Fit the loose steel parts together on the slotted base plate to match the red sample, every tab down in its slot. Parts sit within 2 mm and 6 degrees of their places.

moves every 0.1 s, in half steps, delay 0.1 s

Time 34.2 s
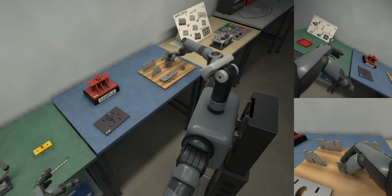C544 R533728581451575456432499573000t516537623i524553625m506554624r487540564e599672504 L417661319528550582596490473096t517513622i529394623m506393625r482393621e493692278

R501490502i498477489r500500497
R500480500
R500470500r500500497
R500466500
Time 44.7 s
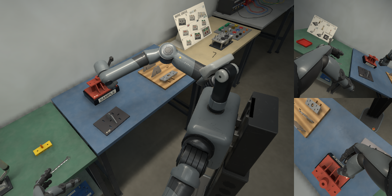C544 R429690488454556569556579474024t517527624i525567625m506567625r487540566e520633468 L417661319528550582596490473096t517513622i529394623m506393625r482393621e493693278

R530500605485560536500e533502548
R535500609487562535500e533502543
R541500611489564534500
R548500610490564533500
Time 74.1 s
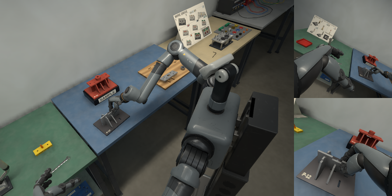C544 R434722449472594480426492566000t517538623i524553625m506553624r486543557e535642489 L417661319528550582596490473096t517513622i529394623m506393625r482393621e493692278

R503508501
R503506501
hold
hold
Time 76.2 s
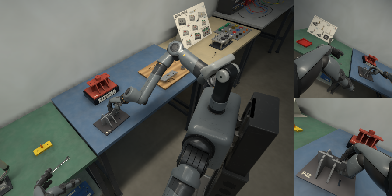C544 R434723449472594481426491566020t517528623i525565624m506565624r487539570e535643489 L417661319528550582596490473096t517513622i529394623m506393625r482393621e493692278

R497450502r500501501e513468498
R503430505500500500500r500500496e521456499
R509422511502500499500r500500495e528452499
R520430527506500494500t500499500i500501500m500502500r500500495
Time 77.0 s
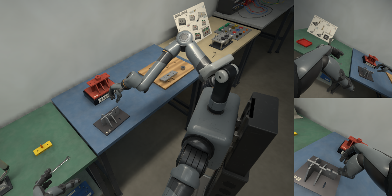C544 R441702460477597487426492567022t517528623i525566624m506566624r487541567e548630491 L417661319528550582596490473096t517513622i529394623m506393625r482393621e493693278

R563500590515504483500e556488516
R562500591514504481500e556494516
R561500589514504481500e554496513
R562500591517504482500e553500511
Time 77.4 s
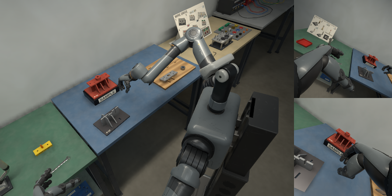C544 R455702480489599498427493568022t517528623i525566624m506566624r487541567e560627495 L417661319529550582596490473096t517513622i529394623m506393625r482393621e493692278

R562500591517502482500e550502511
R562500591515502483500e549504509
R560500592515504483500e548516512
R560500592514504481500e545524514
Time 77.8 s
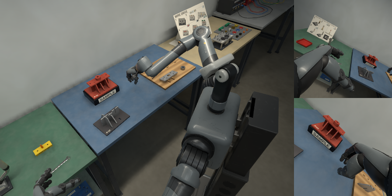C544 R468702500502600510428495569022t517528623i525566624m506566624r487541567e571627498 L417661319528550582596490473096t517513622i529394623m506393625r482393621e493692278

R562500591514504481500e542518509
R562500591515504483500e539514505
R561500589517502482500e538522507
R559502591514504481500
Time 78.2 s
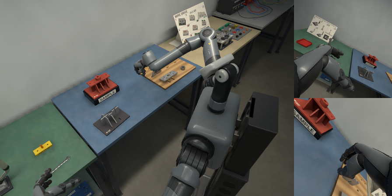C544 R482702521515597520429496570022t517528623i525566624m506566624r487541567e581632500 L417661319528550582596490473096t517513622i529394623m506393625r482393621e493692278

R560502592514504481500
R559504591515504483500
R559506588515502483500
R551520574512502485500
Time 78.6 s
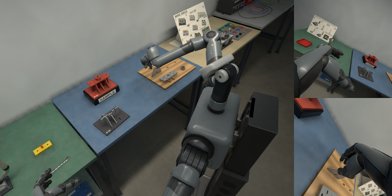C544 R495702541528591530431498572022t517528623i525566624m506566624r487541567e587636501 L417661319528550582596490473096t517513622i529394623m506393625r482393621e493693278

R537540553508502490500
R519548529506502494500
R505538511
R502522503
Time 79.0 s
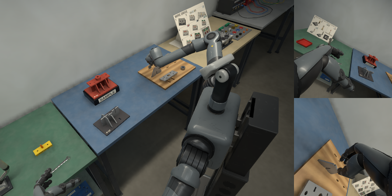C544 R503709553536586535432499573022t517528623i525566624m506566624r487541567e588638502 L417661319528550582596490473096t517513622i529394623m506393625r482393621e493693278

hold
hold
R499500498
hold
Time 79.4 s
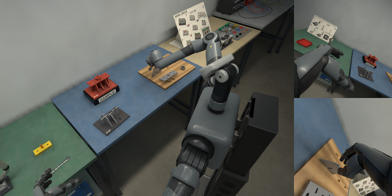C544 R504712554536586535432499573022t517528623i525566624m506566624r487541567e588639502 L417661319528550582596490473096t517513622i529394623m506393625r482393621e493693278

R497506499
R497514499500498500500
R497526499498498501500
R500536500
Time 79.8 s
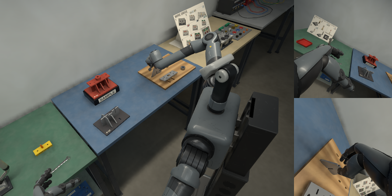C544 R503713553536586536431499573022t517528623i525566624m506566624r487541567e587639502 L417661319528550582596490473096t517513622i529394623m506393625r482393621e493693278

R501536502t500504500i500496500m500496500
R500532500
R500520500t500504500i500496500m500495500
R500508500t500504500i500495500m500495500
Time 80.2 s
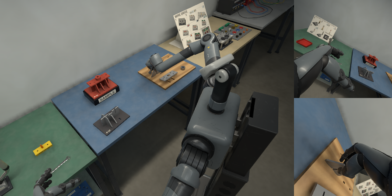C544 R503721554536587535431499572017t517530623i525563625m506563624r487541567e585641503 L417661319528550582596490473096t517513622i529394623m506393625r482393621e493693278

Rm500495500
Rt500503500i500495500m500495500
Rt500504500i500495500m500495500
Ri500495500m500495500
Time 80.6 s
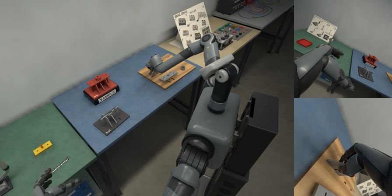C544 R503722554535587535431499572007t517534623i525559625m506557624r487541567e584641503 L417661319528550582596490473096t517513622i529394623m506393625r482393621e493693278

Rt500499500i500495500m500499500
Rt501507498i500497499m500497498
Rt503523491i499490495m500490494r500500497
Rt505536482i499484492m500484491
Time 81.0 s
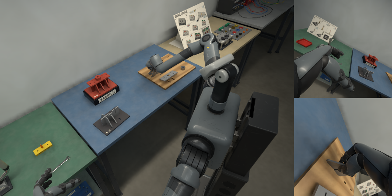C544 R503721554535587535431499572004t517534624i524554625m506555625r487541567e584641503 L417661319528550582596490473096t517513622i529394623m506393625r482393621e493693278

R500498500t505537480i499482491m500483490r500500497
R500492500i498481491m500482490r500500497
R500484500r500500497
R499474498m500482489r500500497
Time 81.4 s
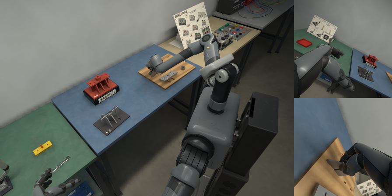C544 R503721554535587535431499572000t517538623i524554624m506554624r487541563e585641503 L417661319528550582596490473096t517513622i529394623m506393625r482393621e493693278

R499468498r500500497
R501466497
R502470499i498480490r500501497
R499476498
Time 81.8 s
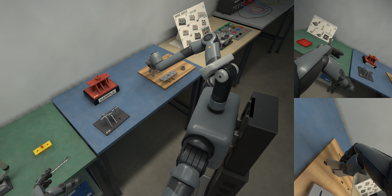C544 R503716554535587535431499572000t517538622i524554624m506554624r487541559e587640502 L417661319528550582596490473096t517513622i529394623m506393625r482393621e493692278

hold
R500494500t506535481r500501499
hold
hold
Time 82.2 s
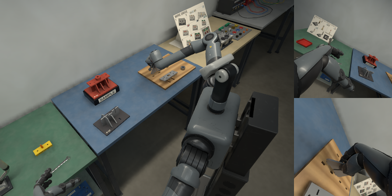C544 R503713554535587535431499572000t517538623i524554624m506554624r487542557e587640502 L417661319528550582596490473096t517513622i529394623m506393625r482393621e493692278

hold
R499488498
R499476498
R497456495502498499500
R496438491502496499500
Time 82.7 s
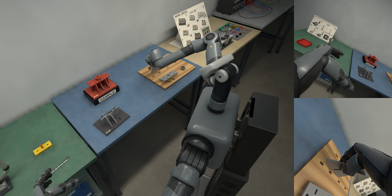C544 R503710554535587535431499572000t517538623i524554624m506554624r486543557e588639502 L417661319528550582596490473096t517513622i529394623m506393625r482393621e493692278

R490426480500492500500
R484426468500486500500
R471438448502476499500
R461454432502470499500
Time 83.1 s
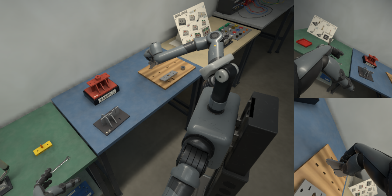C544 R500695548532587538425498566000t517538623i524554624m506554624r486543557e592637501 L417661319528550582596490473096t517513622i529394623m506393625r482393621e493693278

R458476425502466499500
R458492420502464499500
R457498419500464500500
R457498419500464500500
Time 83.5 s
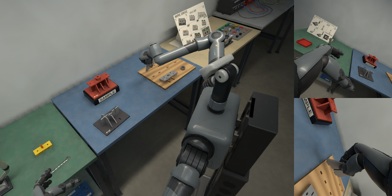C544 R490691532522586547411498545000t517538623i524554624m506554624r486543557e593637500 L417661319528550582596490473096t517513622i529394623m506393625r482393621e493693278

R457498419500464500500e487490499
R458500420500464500500e484486498
R456498421501462502500
R456498421501462502500
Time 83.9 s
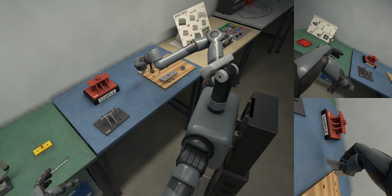C544 R481691515508585551402498519000t517538623i524554624m506554624r486543557e590635500 L417661319528550582596490473096t517513622i529394623m506393625r482393621e493693278

R458498420501464502500
R458498420501464502500
R458498420500464500500
R457498423500464500500
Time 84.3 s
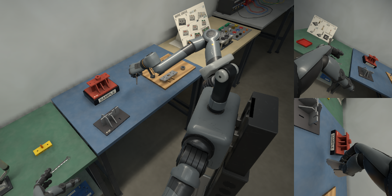C544 R471691498493585552400497492000t517538623i524554624m506554624r486543557e585634501 L417661319528550582596490473096t517513622i529394623m506393625r482393621e493693278

R457498423501462502500e465488497
R457498423501462502500e462488496
R457498423501464502500e459490496
R457498423499464503500e458492494
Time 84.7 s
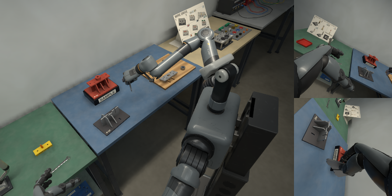C544 R461691481479584549406497465000t517538623i524554624m506554624r486543557e576632500 L417661319528550582596490473096t517513622i529394623m506393625r482393621e493692278

R456498421499462503500e456490491
R457498423501462502500e452490488
R457498423501464502500e449490488
R458498425499464503500e447492484
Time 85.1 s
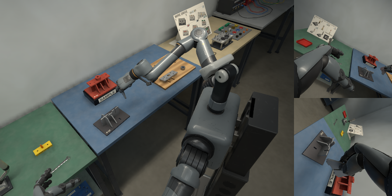C544 R451691464466584542420497441000t517538623i524554624m506554624r486543557e566630498 L417661319528550582596490473096t517513622i529394623m506393625r482393621e493693278

R460508428499466503500e450498485
R464522437499470503500e451506487
R477542458498480501500
R490552480500490500500
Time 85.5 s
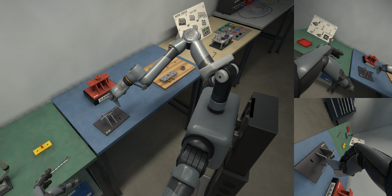C544 R442695448456584533436496424000t517538623i524554624m506554624r486543557e555629494 L417661319528550582596490473096t517513622i529394623m506393625r482393621e493693278

R498546494
R501528502499498503500
R503512501
hold
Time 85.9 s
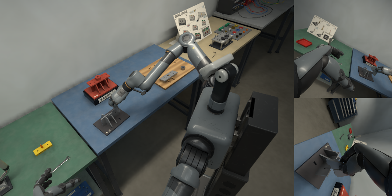C544 R442704447455584531438496422000t517538623i524554624m506554624r486543557e550635495 L417661319528550582596490473096t517513622i529394623m506393625r482393621e493692278

hold
hold
R501500502
R501504502501498502500
R501508502
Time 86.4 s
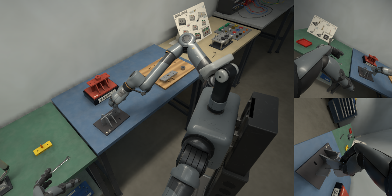C544 R442704447455584531438495422000t517538623i524554624m506554624r486543557e551636496 L417661319528550582596490473096t517513622i529394623m506393625r482393621e493692278

R500512500
R500514500
R502516499
R502518499
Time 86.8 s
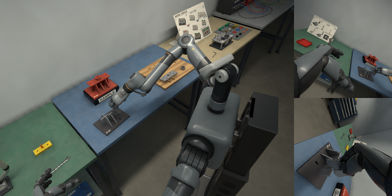C544 R441707447454583531439495421000t517538623i524554624m506554624r486543557e550638497 L417661319528550582596490473096t517513622i529394623m506393625r482393621e493692278

R502520499
R500522500
R500524500
R500524500
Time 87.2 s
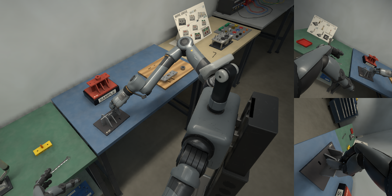C544 R441711447454583531439496421000t517538623i524554624m506554624r486543557e549642497 L417661319528550582596490473096t517513622i529394623m506393625r482393621e493692278

R500520500
R502514499
R502510499
R500504500
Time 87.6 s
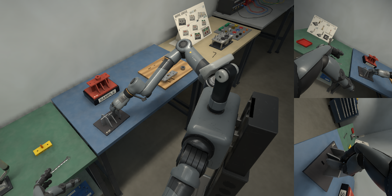C544 R441716447454583531439496421000t517538623i524554624m506554624r486543557e548646498 L417661319528550582596490473096t517513622i529394623m506393625r482393621e493692278

R500500500
hold
hold
R502500499501498502500
R503504501
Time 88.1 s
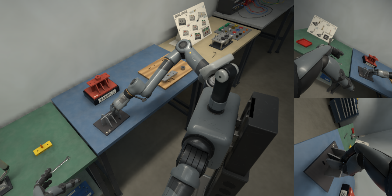C544 R441717447454583531439495421000t517538623i524554624m506554624r486543557e548647498 L417661319528550582596490473096t517513622i529394623m506393625r482393621e493692278

R503508501499496503500
R503512501
R502514499
R502514499
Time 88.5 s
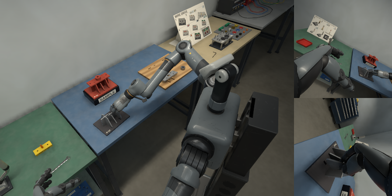C544 R442719448452583530441495420000t517538623i524554624m506554624r486543557e549649499 L417661319528550582596490473096t517513622i529394623m506393625r482393621e493693278

R500512500
R500512500
R502512499
R500510500
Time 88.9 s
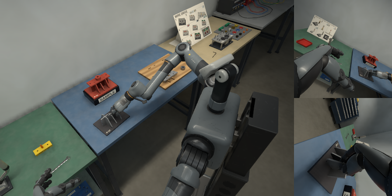C544 R442722447452583530441495420000t517538623i524554624m506554624r486543557e548652499 L417661319528550582596490473096t517513622i529394623m506393625r482393621e493692278

R500504500
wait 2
R500502500t505527488i499484493m500485492
Rt502510497i500494498m500495498
Rt500499500i500501500m500501500
Rt500499500i500501500m500501500
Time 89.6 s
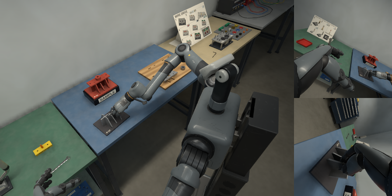C544 R442723447452583530441495420001t517537623i524555625m506554625r486543557e548653499 L417661319528550582596490473096t517513622i529394623m506393625r482393621e493692278

R501504502t500499500i500502500m500502500
Rt500499500i500502500m500502500
Rt500495500i501506500m500507500r500499502
Rt500493500i501507500m500508500r500499505
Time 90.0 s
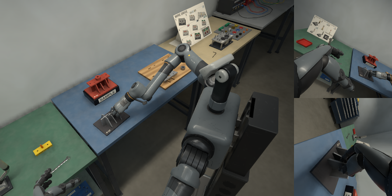C544 R442724448452583530441495420006t517535623i524558625m506557625r486543557e548653499 L417661319528550582596490473096t517513622i529394623m506393625r482393621e493693278

Rt500495500m500506500r500499505
Rr500499506
Rr500499505
Rr500499504
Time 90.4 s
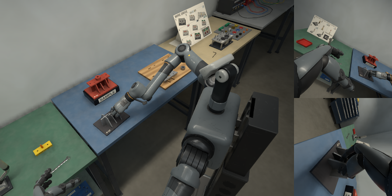C544 R442724448452583530441495420018t517530623i525564625m506564625r487541563e548653499 L417661319528550582596490473096t517513622i529394623m506393625r482393621e493693278

hold
Rr500500501
R500498500
R500488500
R500476500
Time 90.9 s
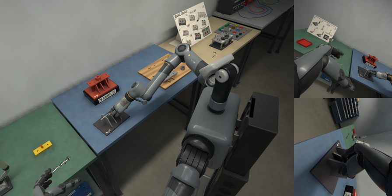C544 R442723448452583530441495420019t517529623i525564625m506564625r487540566e548653499 L417661319528550582596490473096t517513622i529394623m506393625r482393621e493692278

R502458499
R503440501e509442492
R507430507499504498500
R515428516498508497500t500497501i500503500m500503500
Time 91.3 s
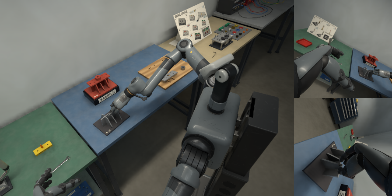C544 R442713448452582530441494420019t517529623i525564625m506564625r487540566e549646498 L417661319528550582596490473096t517513622i529394623m506393625r482393621e493693278

R533448536497518492500t500491501i501509500m500509500
R549470557495528489500t500486500i501514500m500514500
R560490566492534488500t500483500i502516500m500517500
R562498569492536488500t500483500i502516500m500517500
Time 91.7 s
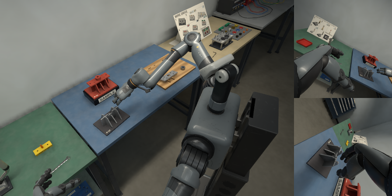C544 R450704457462586534429496430040t517519624i526575625m506575625r487540566e558636499 L417661319528550582596490473096t517513622i529394623m506393625r482393621e493693278

R563498571492536488500t500488500
R562498569491536489500e567492504
R562500569491538489500
R563500571491538489500
